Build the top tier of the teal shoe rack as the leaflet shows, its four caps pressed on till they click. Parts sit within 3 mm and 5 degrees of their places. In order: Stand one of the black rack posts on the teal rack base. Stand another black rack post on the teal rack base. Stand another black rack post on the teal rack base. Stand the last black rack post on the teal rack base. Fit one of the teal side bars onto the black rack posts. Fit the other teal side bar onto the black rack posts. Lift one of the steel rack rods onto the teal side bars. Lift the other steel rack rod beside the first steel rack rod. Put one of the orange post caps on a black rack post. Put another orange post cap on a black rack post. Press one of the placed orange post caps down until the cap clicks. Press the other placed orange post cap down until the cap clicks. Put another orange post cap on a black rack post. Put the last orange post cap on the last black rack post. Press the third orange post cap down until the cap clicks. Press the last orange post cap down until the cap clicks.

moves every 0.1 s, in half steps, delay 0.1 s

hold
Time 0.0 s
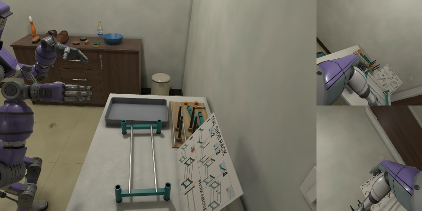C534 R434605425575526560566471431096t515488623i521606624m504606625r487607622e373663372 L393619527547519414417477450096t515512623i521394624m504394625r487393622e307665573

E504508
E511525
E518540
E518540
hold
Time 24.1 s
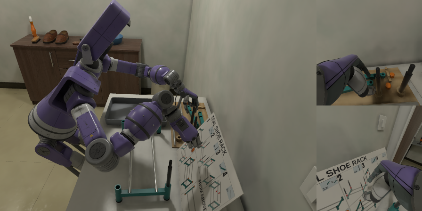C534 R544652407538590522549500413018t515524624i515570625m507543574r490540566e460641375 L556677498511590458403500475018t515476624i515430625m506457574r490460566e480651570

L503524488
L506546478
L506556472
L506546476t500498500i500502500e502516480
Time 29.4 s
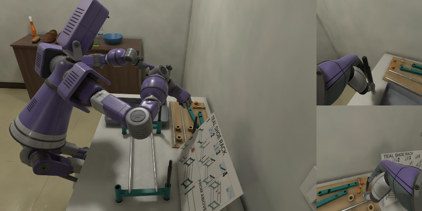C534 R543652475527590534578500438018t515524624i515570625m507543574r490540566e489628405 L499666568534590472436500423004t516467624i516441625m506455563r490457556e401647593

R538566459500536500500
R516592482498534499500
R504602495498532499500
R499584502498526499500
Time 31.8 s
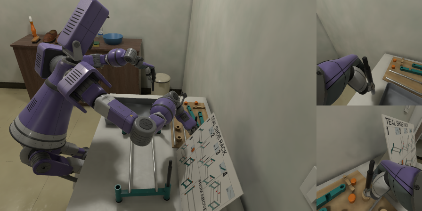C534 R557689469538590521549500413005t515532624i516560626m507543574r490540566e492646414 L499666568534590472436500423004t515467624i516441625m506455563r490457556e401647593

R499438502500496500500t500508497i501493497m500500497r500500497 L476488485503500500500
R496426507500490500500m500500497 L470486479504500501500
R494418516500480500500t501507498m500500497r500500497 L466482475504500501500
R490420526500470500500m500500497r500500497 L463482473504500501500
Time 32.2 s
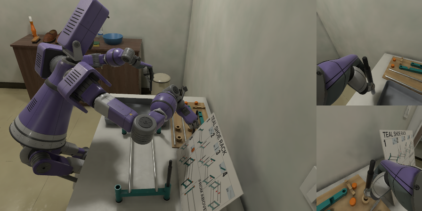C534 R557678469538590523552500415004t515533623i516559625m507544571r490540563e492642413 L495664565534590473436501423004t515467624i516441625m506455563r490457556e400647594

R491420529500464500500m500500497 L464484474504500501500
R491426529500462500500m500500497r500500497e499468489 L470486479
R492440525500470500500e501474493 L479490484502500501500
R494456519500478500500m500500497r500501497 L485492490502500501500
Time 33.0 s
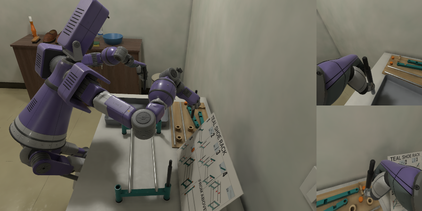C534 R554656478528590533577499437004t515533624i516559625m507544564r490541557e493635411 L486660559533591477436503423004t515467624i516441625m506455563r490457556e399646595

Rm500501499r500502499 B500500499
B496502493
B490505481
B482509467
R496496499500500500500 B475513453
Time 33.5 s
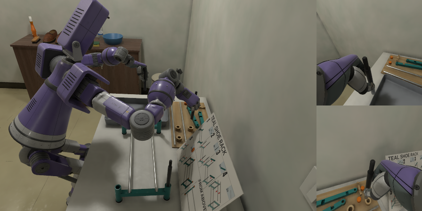C534 R553656474528590533576500435004t515533624i516559625m507545563r490543555e490635408 L486660557532591476435503424004t515467624i516441625m506455563r490457556e400646594

B468516442
B463519432
B460521426
L497500501 B459523422
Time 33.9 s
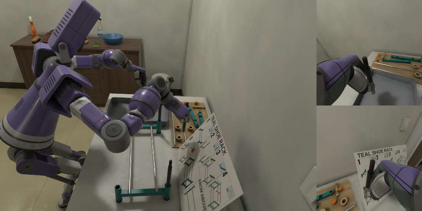C534 R533656440534590527563500422004t515533624i516559625m507545563r490543555e455635384 L483660533528591470422503437004t515467624i516441625m506455563r490457556e405646584

R500500500 B458524419
B459524420
B460522425
B464519433
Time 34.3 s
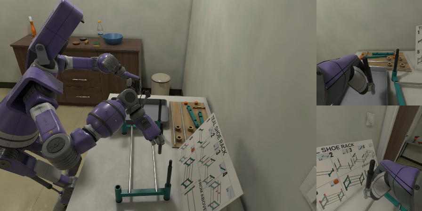C534 R501656403539590519544500410004t515533624i516559625m507545563r490543555e412634367 L473660506520591465410503457004t515467624i516441625m506455563r490457556e409646573

B469516441
B475514451
B482510466
B489506479
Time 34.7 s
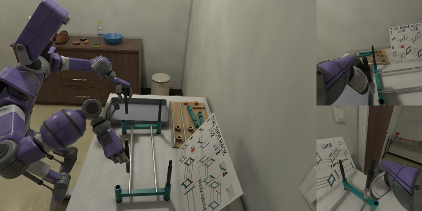C534 R474656383542590512529500404004t515533624i516559625m507545563r490543555e384634361 L462660488515591462404503471004t515467624i516441625m506455563r490457556e411646566

hold
hold
hold
hold
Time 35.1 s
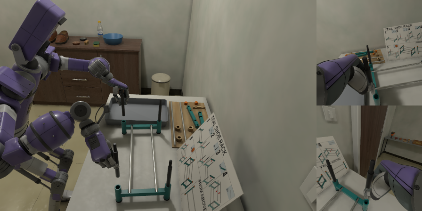C534 R470656380542590511526500404004t515533624i516559625m507545563r490543555e381635361 L461660486514591462404503474004t515467624i516441625m506455563r490457556e411646565

hold
hold
hold
R498514498 L500510498
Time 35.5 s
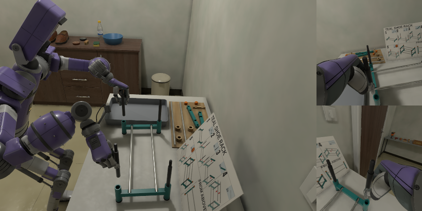C534 R470656380542590511526500404004t515533624i516559625m507545563r490543555e382635361 L461660486513591462404503474004t515467624i516441625m506455563r490457556e411646565

R496530498 L498518496
R496546496500502500500 L499528492500502500500
R497552494 L499530492
R497546494 L501528494498502502500
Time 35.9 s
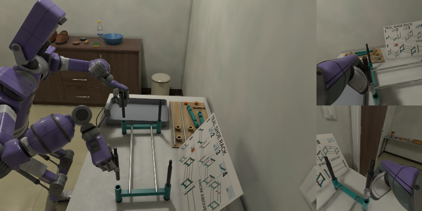C534 R469663380542590511526500403004t515533624i516559625m507545563r490543555e379635360 L461664485513591462403503475004t515467624i516441625m506455563r490457556e410649565

R496534496 L498520496t502492498i501506498
R496518500 L498512498
R498506500
hold
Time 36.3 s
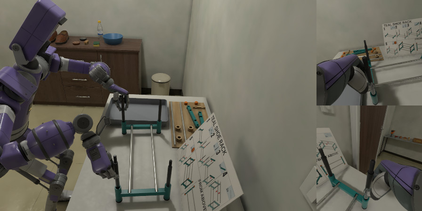C534 R469669379542590511526500403004t515533624i516559625m507545563r490543555e377635360 L461668484512591461403502475004t516467624i516440625m506455563r490457556e409651565

R500500500500500502500
R500500500
hold
hold
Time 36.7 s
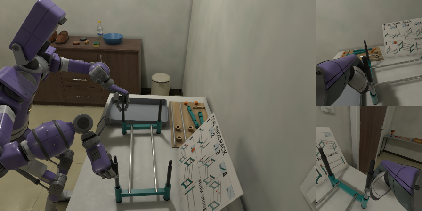C534 R469669379541590511526500403004t515533624i516559625m507545563r490543555e378635360 L461668484512591461403502475004t516467624i516440625m506455563r490457556e409651565

R500504500 L500504500502500500500
R500508502498502500500 L500508500504500498500
R500512502 L500512500
R500512500 L500512500
R500512500 L500512500
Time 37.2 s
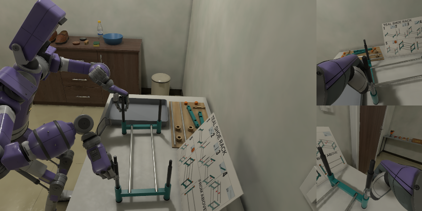C534 R469670379541591510525499403004t515533624i516559625m507545563r490543555e378636360 L461670484513592463403503475004t516467624i516440625m506455563r490457556e409651565

R500512500 L500510500
R500512500 L500512500t500493498i501508498
R500510500 L500512502
R500510500 L500512502
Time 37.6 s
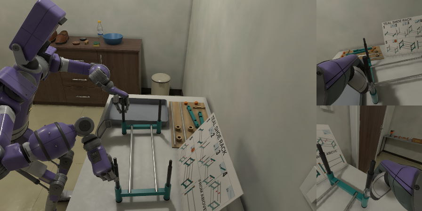C534 R469673379541591510525499403004t515533624i516559625m507545563r490543555e378636360 L461671484513592462403503475004t516467624i516440625m506455563r490457556e409652565

R500512500 L500512500
R500512500 L500512500
R500512500 L500512500
R500512500 L500510500
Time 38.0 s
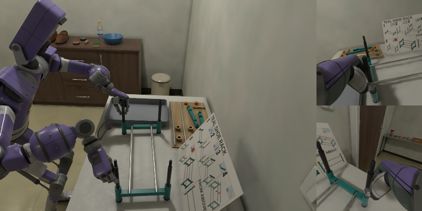C534 R469675379541591510525499403004t515533624i516559625m507545563r490543555e378637360 L461674484513592462403503475004t516467624i516440625m506455563r490457556e408654565

R500510500 L498510500
R500506500 L498508500
R500500500 L500500500
hold
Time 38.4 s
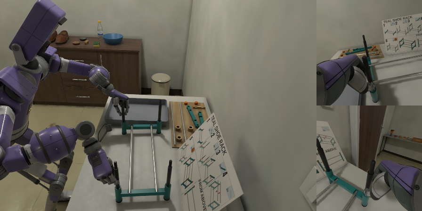C534 R469677379541590510525499403004t515533624i516559625m507545563r490543555e378637360 L461675484513592462403504475004t516467624i516440625m506455563r490457556e407655565

hold
hold
hold
hold
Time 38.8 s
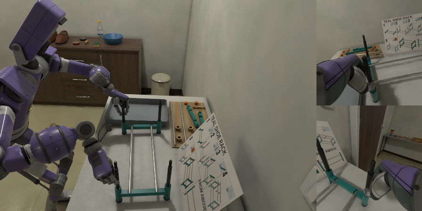C534 R469677379541591510525499403004t515533624i516559625m507545563r490543555e378637360 L461675484513592462403503475004t516467624i516440625m506455563r490457556e407654565

hold
L500504500
L500508500500500498500
hold
L500500500500500500500
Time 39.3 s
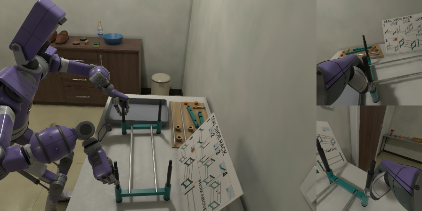C534 R469677379541591510525499403004t515533624i516559625m507545563r490543555e378637360 L461675484513592462403504475004t516467624i516440625m506455563r490457556e407655565

hold
hold
hold
Lt499494498
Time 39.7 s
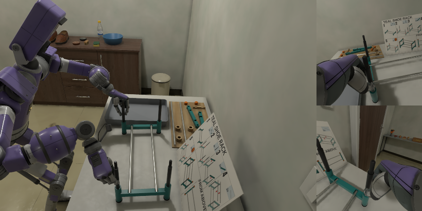C534 R469677379541591510525499403004t515533624i516559625m507545563r490543555e378637360 L461675484513592462403504475004t516467624i516440625m506455563r490457556e407655565

hold
hold
L500504500
L500506502
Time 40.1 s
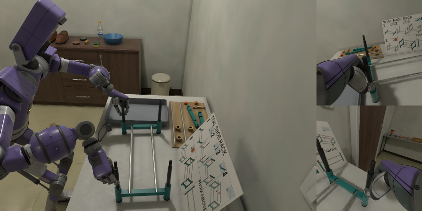C534 R469677379541591510525499403004t515533624i516559625m507545563r490543555e378637360 L461675484513592462403504475004t515467624i516441625m506455563r490457556e407655565

L500508502
hold
L500500500
hold
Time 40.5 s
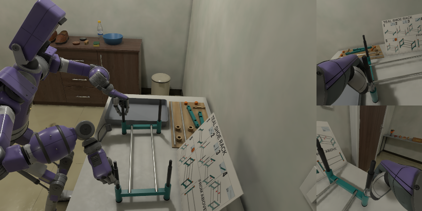C534 R469677379541591510525499403004t515533624i516559625m507545563r490543555e378637360 L461675484514592462403504475004t516467624i516441625m506455563r490457556e407655565

hold
hold
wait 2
Rt500504499i501496499 L500502500500500502500t500496499i501504499
Rt500501500i500499500 Lt500499500i500501500
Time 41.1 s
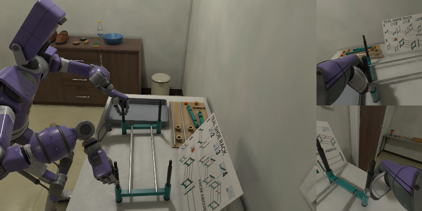C534 R469677379541591510525499403004t515533624i516559625m507545563r490543555e378637360 L461675484513592462403504475004t515467624i516441625m506455563r490457556e407655565

R500502500t500499500i500501500 Lt500501500i500499500
Rt500498500i500502500 Lt500502500i500498500
Rt500498500i500502500 Lt500502500i500498500
Rt500497500i499503500 Lt500503500i499497500
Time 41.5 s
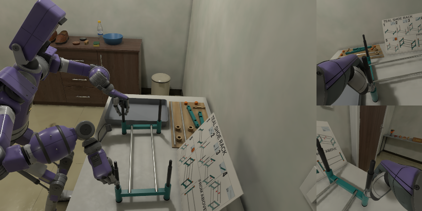C534 R469677379541591510525499403008t515531624i516562625m507545563r490543555e378637360 L461676484513592462403503475007t515469624i516438626m506455563r490457556e407655565

Rt500495500i499506500m500500502r500498503 Lt500506500i499493500m500500502r500501503
Rm500500504r500499505 Lm500501507r500501505
Rt500496500i500505500m500499504r500499505 Li500495500m500500506r500501506
Rm499499507r500499506 Lm500500503r500501506
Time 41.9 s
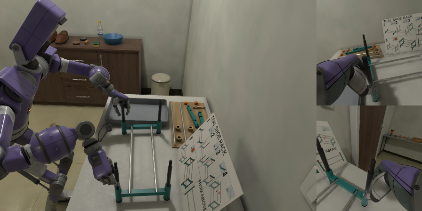C534 R469677379541591510525499403015t515526624i515568625m507544566r490542560e378637360 L461676484513592462403503475016t515475624i515431626m506456568r490458560e407655565

Rt500499501m499500506r500499505 Lt500501501m500502504r500501505
R500498500m499500506r500499504 L500498500m500502504
R498490500m500500502 L500490502m500500505r500501502
R490478497m500500502 L497476508m500499502
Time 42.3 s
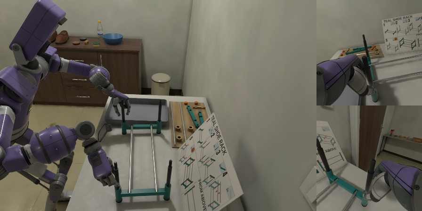C534 R469677379541591510525499403017t515525625i515570625m506544573r490541565e378637360 L461675484513592462403503475017t515476625i515430626m506458572r490459565e407655565

R484466496 L494464516m500499501
R480460496r500500501 L494456518m500499501
R479452494t500502499i500501500 L500454522504500500500t500499500i500502500
R477444492t500506499i500496500m500500499r500500499 L514458525512500503500
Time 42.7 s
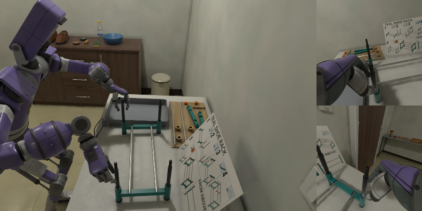C534 R465668378541590509525499403016t515525625i515570625m506544574r490541566e374632358 L460667488513592463403503475017t515476625i515431626m507456574r490460566e408651567

R475430487t500501500i500500501m500500501r500499500 L531468531520502506500
R472422481t500501500i500499500m500500501 L547484531527504507500
R470414477t500497500m500500501r500500501 L557494532531504507500e524454482
R470410477t500498500i499499500 L561500530533504509500
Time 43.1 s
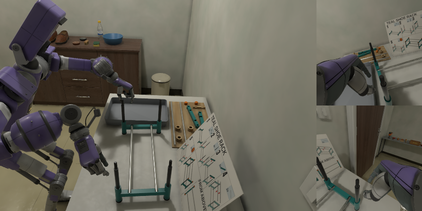C534 R460655375542590509525499403014t515528624i515569625m506543574r490540566e370625357 L467663494508597477403503477016t515475625i515432626m507456574r490460566e411645566

R474414477 L561500532533502509500
R474420477 L559500530533504507500
R478430482i500499500 L552500527530504505500
R483448486 L540500520524502504500
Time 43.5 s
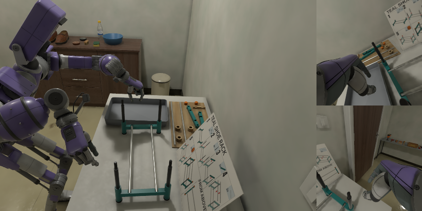C534 R454638370541590509525499403015t515526624i515569626m506543574r490540566e365617356 L479663501502600500402501480016t515475625i515432626m507456574r490460566e416636560

R489468491 L527500513516500504500
R496486496 L514500505
hold
hold
